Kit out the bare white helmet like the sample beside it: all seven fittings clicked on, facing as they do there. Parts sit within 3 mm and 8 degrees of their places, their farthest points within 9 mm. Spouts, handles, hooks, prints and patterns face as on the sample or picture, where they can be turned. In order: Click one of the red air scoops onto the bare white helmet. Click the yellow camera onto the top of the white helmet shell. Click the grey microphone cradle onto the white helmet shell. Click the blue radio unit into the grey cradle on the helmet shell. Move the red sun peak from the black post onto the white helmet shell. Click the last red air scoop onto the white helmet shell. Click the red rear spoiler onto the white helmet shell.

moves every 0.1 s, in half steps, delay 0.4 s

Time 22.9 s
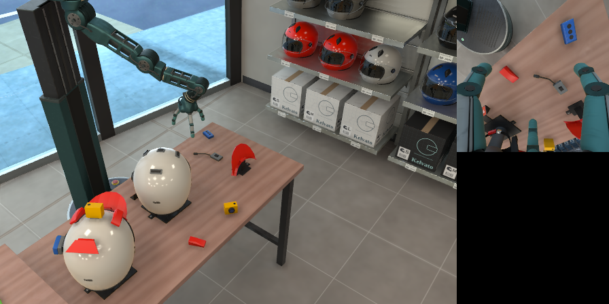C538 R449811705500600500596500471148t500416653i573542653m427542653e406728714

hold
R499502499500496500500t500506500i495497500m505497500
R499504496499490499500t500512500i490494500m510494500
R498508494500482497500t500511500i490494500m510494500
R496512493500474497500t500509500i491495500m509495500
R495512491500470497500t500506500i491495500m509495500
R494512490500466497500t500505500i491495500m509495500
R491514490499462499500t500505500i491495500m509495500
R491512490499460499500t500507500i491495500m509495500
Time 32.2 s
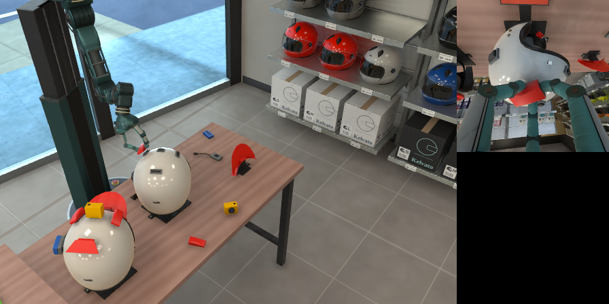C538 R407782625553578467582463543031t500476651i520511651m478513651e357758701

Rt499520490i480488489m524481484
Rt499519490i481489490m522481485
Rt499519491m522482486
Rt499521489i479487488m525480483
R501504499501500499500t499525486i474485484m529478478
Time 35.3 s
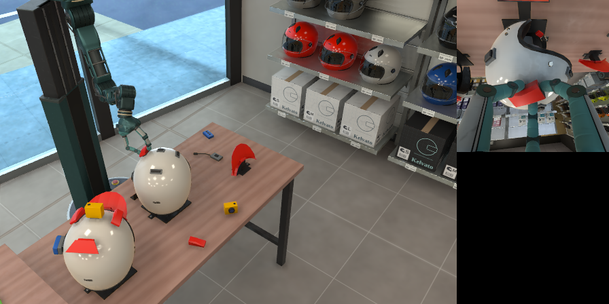C538 R409784625553578467582462543035t500474651i521512651m476514651e358758700

R492470542502520487500i508505502
R509484546504526483500t500496501i505503501m497502501
R528502547507530483500
R544518547509532484500
R558534547511532485500
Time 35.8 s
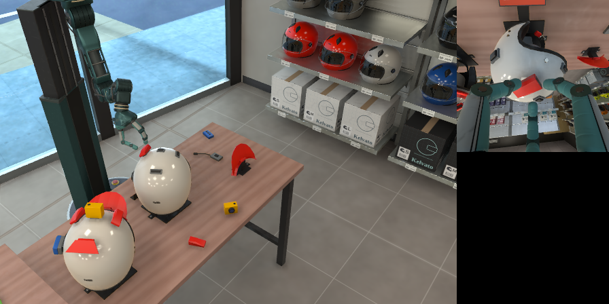C538 R405777629553577465583460539049t500467652i527516651m471517651e356759702

R569546551512534487500
R576554553513534488500
R578556551515534490500
R578554549516534491500
R577550547519532491500
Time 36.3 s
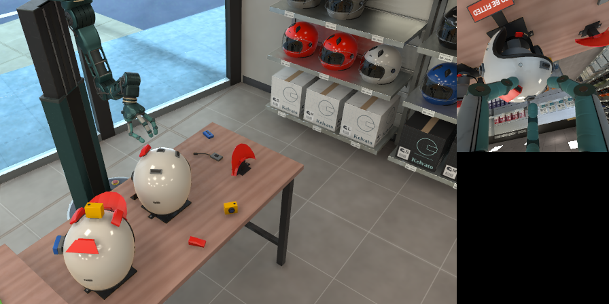C538 R413779641553572454583446512057t500463653i532518652m468519652e357761710

R570542545522530494500
R561536542521530497500
R549528537520526498500
R538522531517522501500
R526514523514516501500
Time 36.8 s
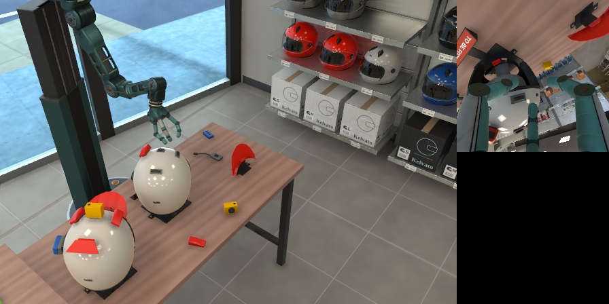C538 R434793655544574449577440478057t500463653i532518652m468519652e368758712

R516510518510512502500
R506506510507506502500
hold
hold
hold
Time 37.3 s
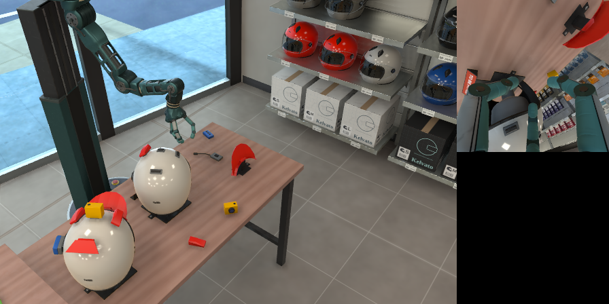C538 R446801664533582453568445452057t500463653i532518652m468519652e380752710

hold
B505500497
B513500491
B523500484
B533499478
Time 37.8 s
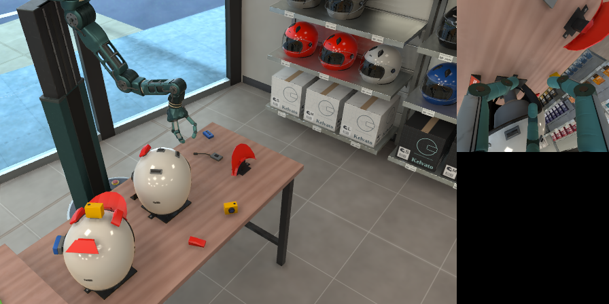C538 R447802665531584454567447448057t500463653i532518652m468519652e381751710

R507504496 B542499472
B549499468
B555498464
B561498459
R500502497 B564497458
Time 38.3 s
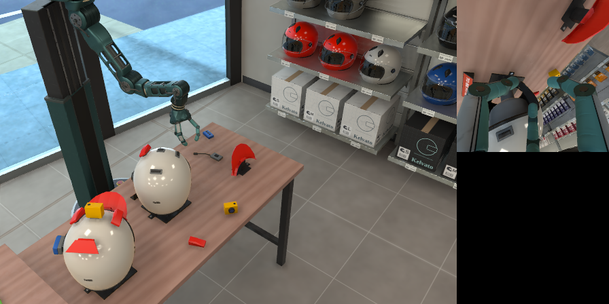C538 R452801658529583453565447446057t500463653i532518652m468519652e389751704

B567497456
B569497455
B570497456
B568497456
B565497458
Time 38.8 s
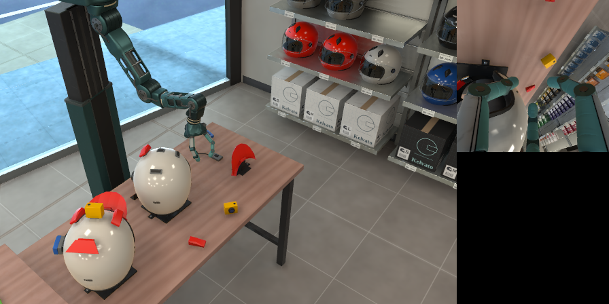C538 R468801628522583449557447437057t500463653i532518652m468519652e412751684

R497498501 B560498461
B555498465
B549498468
B542499473
B533499479
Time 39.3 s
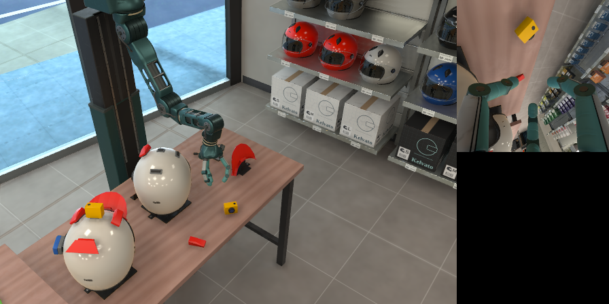C538 R483802590513584447546447428057t500463653i532518652m468519652e436751654

R498498504 B524499484
R498496506 B515499490
hold
hold
hold
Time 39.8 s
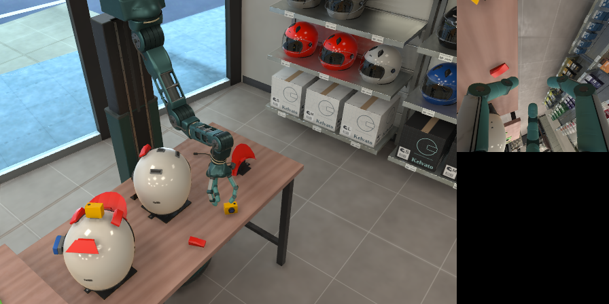C538 R489802563507584446537447424057t500463653i532518652m468519652e450751633

hold
hold
hold
hold
hold
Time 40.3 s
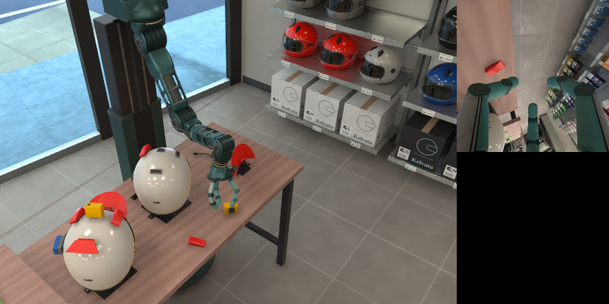C538 R489801560506583445536447423057t500463653i532518652m468519652e452751630

hold
R499500502 B500500500
R500512500e500512500
R501530498e500528500
R500542500e500540500
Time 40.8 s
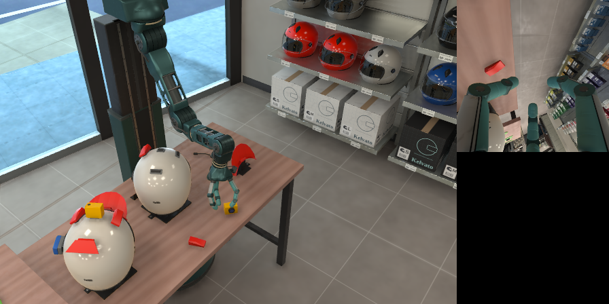C538 R489802560506584445536447423057t500463653i532518652m468519652e452751629

R500542500e500542500
R500536500e500542500
R500522500e500528500
hold
hold
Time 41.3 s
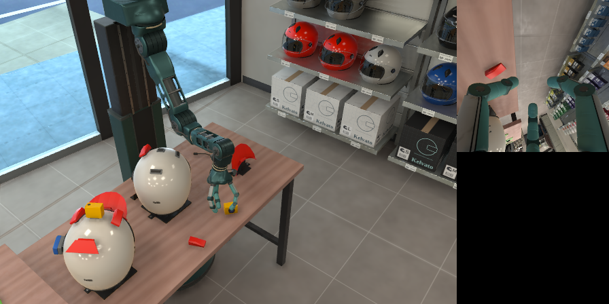C538 R489807560506584445536447423057t500463653i532518652m468519652e451756630

hold
hold
R507504505504504500500
R514508509507510498500
R520512514512514496500
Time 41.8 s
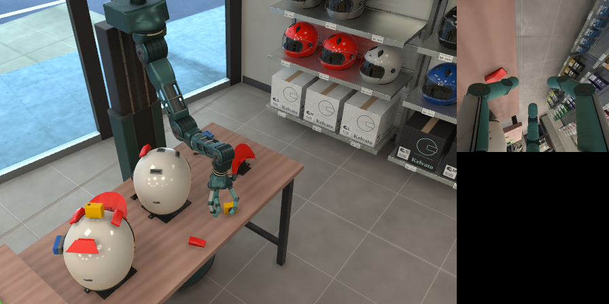C538 R489812560506583445536447423057t500463653i532518652m468519652e452762629

R521514519515518495500
R520516527517522494500
R517520534520524493500
R510520540520526493500
R507520543521526491500
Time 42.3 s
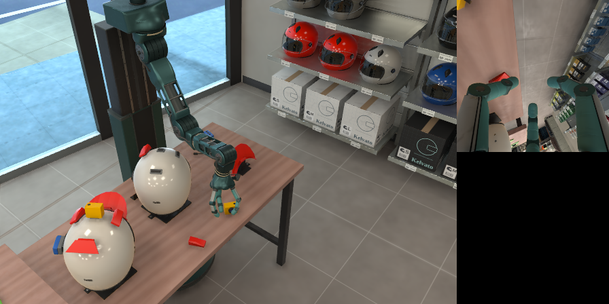C538 R491814562504586449530451418057t500463653i532518652m468519652e453760628

R506520545521526491500
R504520546521526491500
R503520548522526491500
R502518550524526494500
R500518551524524494500
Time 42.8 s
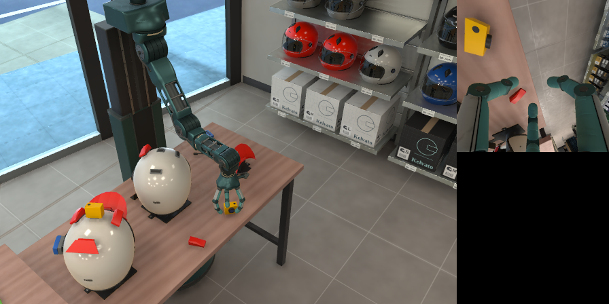C538 R495819572500594465507465407057t500463653i532518652m468519652e455758627

R499520549523522496500
R498522544520520497500
R498524540518516498500
R498528529513510499500
R497526518509504499500
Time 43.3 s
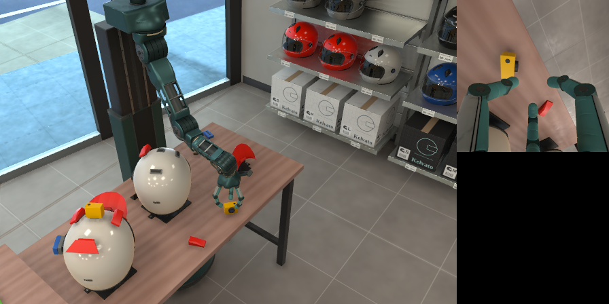C538 R496825586500599485482485403057t500463653i532518652m468519652e452761629

R496516509504502500500
R499506504
hold
hold
R500516500
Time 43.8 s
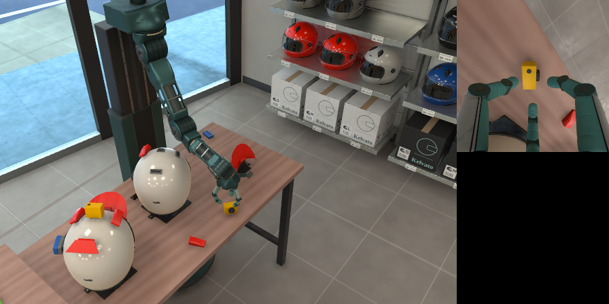C538 R496831595500600499470499405057t500463653i532518652m468519652e450763630

R500532500
R501542498
R501544498
R500538500
R500526500
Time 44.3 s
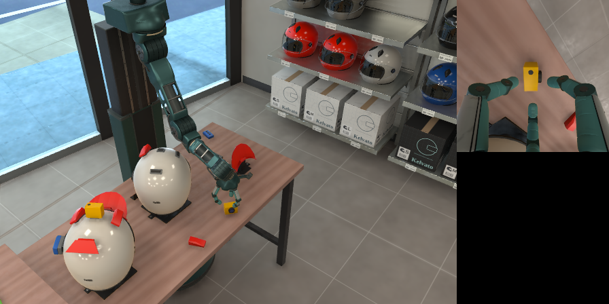C538 R495833596500600500469500405057t500463653i532518652m468519652e450762630

R500512500
hold
hold
Rt500506500i496497500m505497500
Rt500511500i491495500m510494500
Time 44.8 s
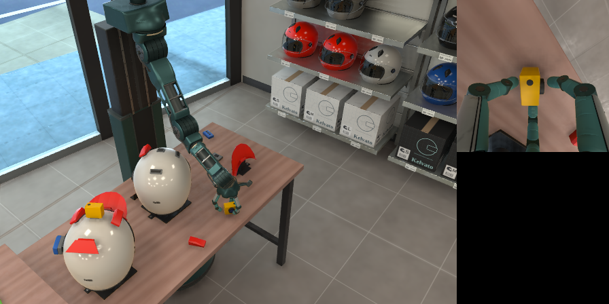C538 R495844596500600500469500405057t500463653i532518652m468519652e453759627

Rt500512500i490494500m510494500
Rt500503499i496498499m504498499
Rt500511495i485491493m513492493
Rt500521489i473484484m524486485
R500500500t500526487i468482480m528484482
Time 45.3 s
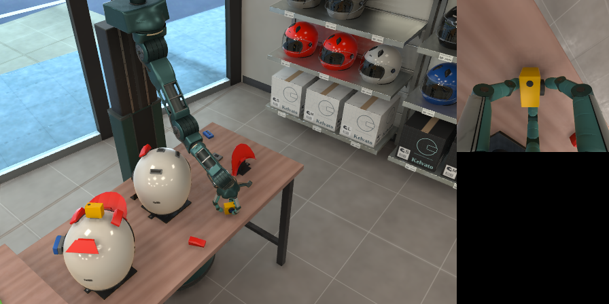C538 R495844596500600500469500405044t500471653i527516652m474515653e453759627

Rm526485484
hold
Rm525486485
hold
hold
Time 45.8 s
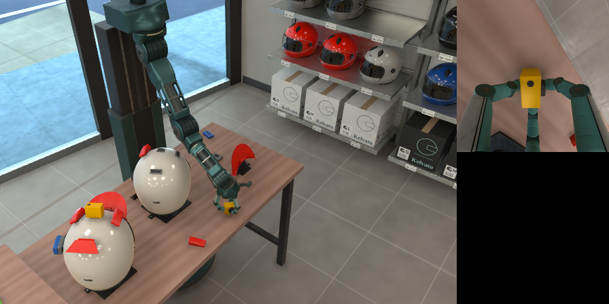C538 R495844596500600500469500405036t500473651i525514651m480512650e453759627

R501486498
R503472497499498502500
R503458493499496502500
R504446484499490502500
R505444465497482503500
R505446448492474503500i469481481m524486486
R503452441492468505500i469481481
R500456438493464506500i470481481
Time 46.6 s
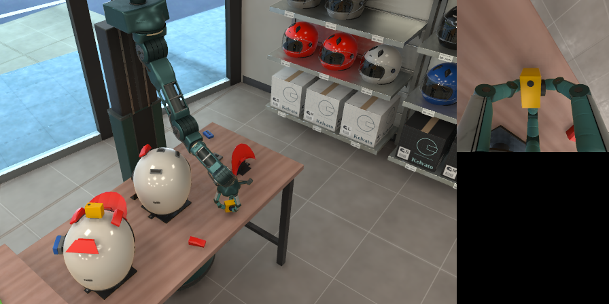C538 R496839595500600499471499404036t500473651i525514651m480512650e452760628

R495460440493464506500i470481480
R487462444493464506500i470480480
R480466445493464506500i470480480
R476468444492464505500i470480480
R474470445492464505500i470480480
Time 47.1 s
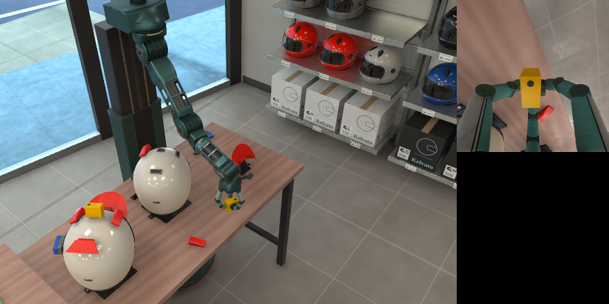C538 R496825581497600494496493400036t500473651i525514651m480512650e459751619

R471472446492466505500i470480480
R471470446492466505500i470480480
R471468446493464506500i470480480
R472464449494464504500t500525487i470480480
R474462450494464504500i470480480
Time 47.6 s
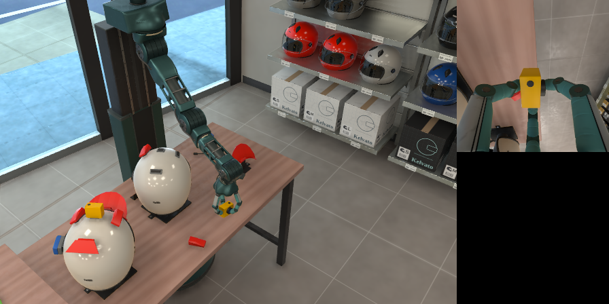C538 R491817566496599485529487405036t500473651i525514651m480512650e462739610

R475462454495464507500i470480481m524487487
R478460457496466509500i470479481
R481462465498472510500i470479480
R483468472498476510500i470479480
R486476480497482507500i470479480
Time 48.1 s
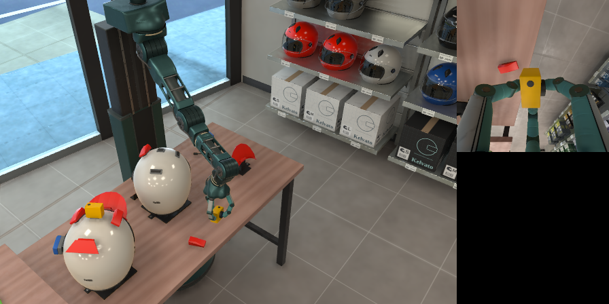C538 R483808551498598478559484421036t500473651i525514651m480512650e461733604

R490482488498488506500i470479480
R494490493499494504500i470479480
Ri470479480
R500498500i470479480
Ri470479480
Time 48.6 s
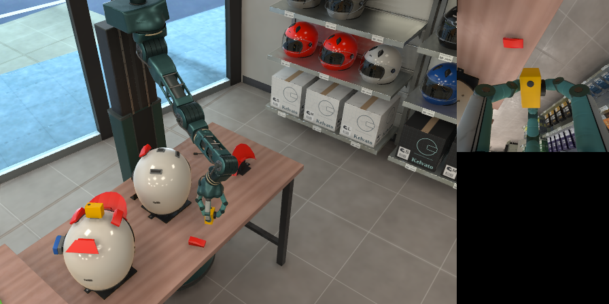C538 R478799542496597476578488439036t500473651i525514651m479512650e461728601

Ri470479480m523487487
Ri470479480
Ri470478479 B495500505
Ri470478479 B485500514
Ri470478479 B474499525
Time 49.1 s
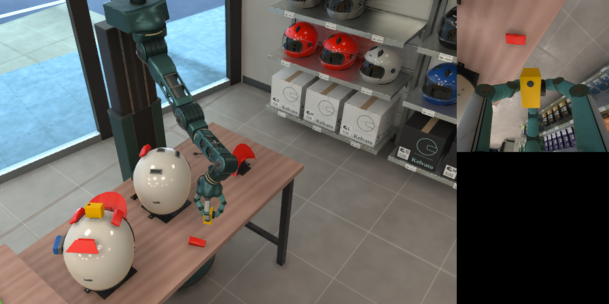C538 R477798542495597475580489441036t500473651i525514651m479512650e461728601

R497492507i470478480m523487488 B464499535
Ri470478479m523487488 B455498542
R497494505500498500500i470478479m523487488 B447498549
R498498504i470478479 B441497555
Ri470478479 B437497560
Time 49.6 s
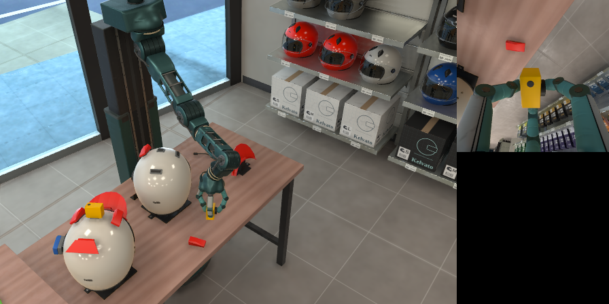C538 R480799550496597475583489446036t500473651i525514651m479512650e460728608

Rt501525487i470478479 B434496564
Rt501525487i470478479m523487488 B433496565
R499498502t501525487i470478479m522488488 B433496564
Rt501525487i470478479m522488488 B435496561
Rt501525487i470478479m522488488 B439496558
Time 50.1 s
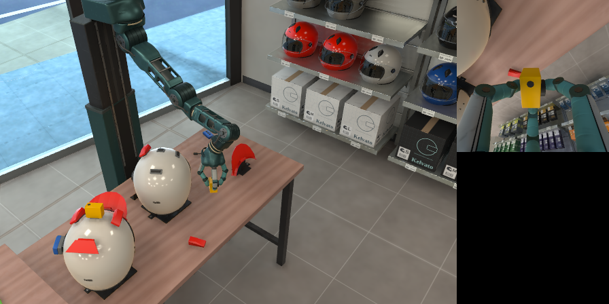C538 R481798588501597475593490464036t500473651i525514651m479512650e451728638

Rt501525487i470478479m522488488 B445497551
Rt501525487i470477479m522488488 B453498543
R503502495t501525487i470477479m522488488 B461498537
Rt501525487i470477479 B471499529
Rt501525487i470477479 B480499517
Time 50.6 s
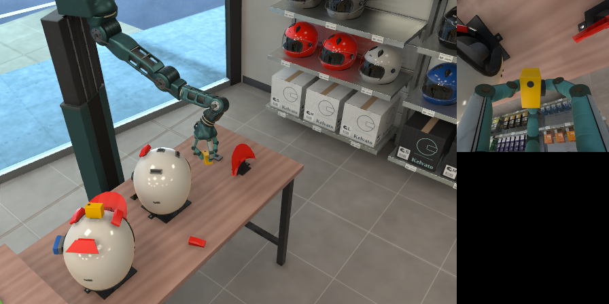C538 R473798630507597476599489487036t500473651i525514651m479512651e433728672

R502502496i470477478m522488488 B491499507
Ri470477478
Ri470477479
Rt501526487i470477479
Rt501526487i470477479
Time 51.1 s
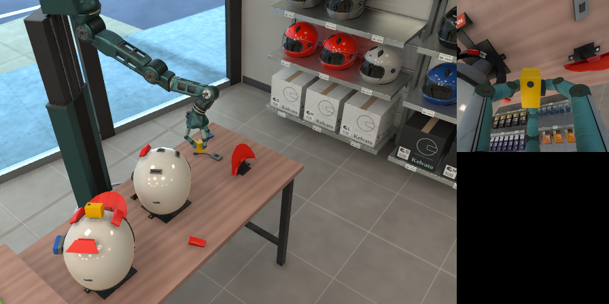C538 R465798648510597477599489498036t500473651i525514651m479512651e419728687

Rt501526487i470477479m521488489
Rt501526487i470477479
Rt501526487i470477478
R502500499500502500500t501526487i470477478
Rt501526486i470477478
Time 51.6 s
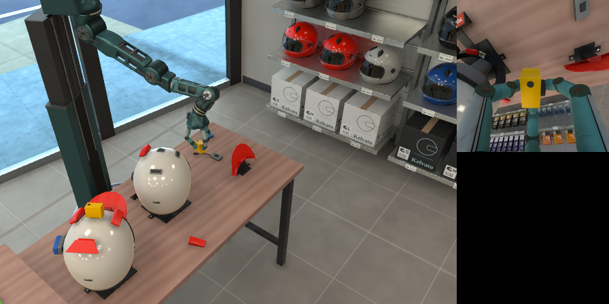C538 R466798647510597477599489498036t500473651i525514651m479512651e419728687

R500498500500500500500t501526486i470477478 B500500500
R498492497498494501500t501526486i470477478
R496484488498490504500t501526487i470477478
R498478480496484505500t501526487i470476478m521489489
R501472473495480506500t501526487i470476478
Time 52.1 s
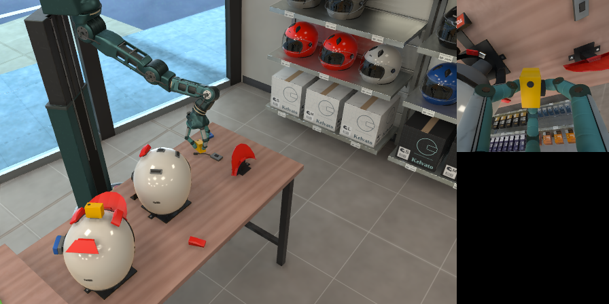C538 R466798647510597477599489497036t500473651i525514651m479512651e419728687

R498466470496474508500t501526487i470476478
R497458463496470508500t501526487i470476478
R491456462497468507500t501526487i470476478
R488452462498466508500t501526487i470476478m520489490
R484450463498464508500t501526487i470476478m520489490
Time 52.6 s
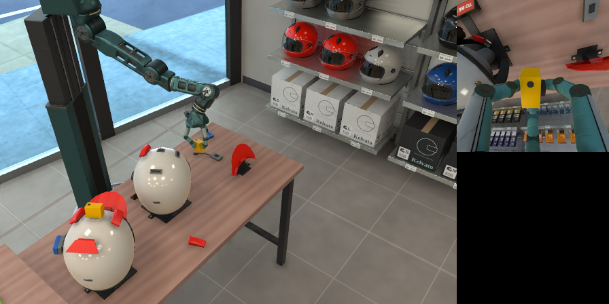C538 R466793642509596475599494511036t500473651i525514651m479512651e419727687

R476450465498466508500t501526487i470476478m520489490
R466450468500466510500t501526487i470476478
R457448469501466512500t501526487i470476478
R443448471499466513500t501526487i470476478
R434450475499468516500i470476478m520489490
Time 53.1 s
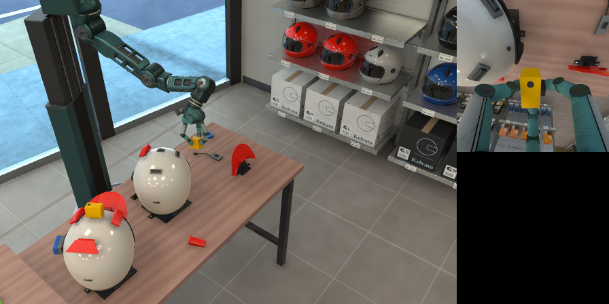C538 R463780632510597477591501542036t500473651i525514651m479512651e416730684

R426454478499470516500i470476478m520489490
R423458483497472517500t501526486i470476477m520489490
R423468488498478518500t501526486i470476477m520489490
R433480491499482516500t501526487i470476478m520489490
R449496494498488511500t501526487i471476479m520489490
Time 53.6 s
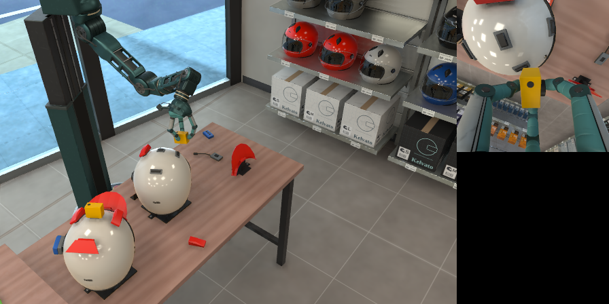C538 R448767624505598479574511567036t500473651i525514651m479512651e409739682

R467508494498492508500t501526487i471476479m520489490
R482508495t501526486i471476478m520489490
Rt501526486i471476478m520489490
Rt501526486i471476478m520489490
Ri471476478m519489490
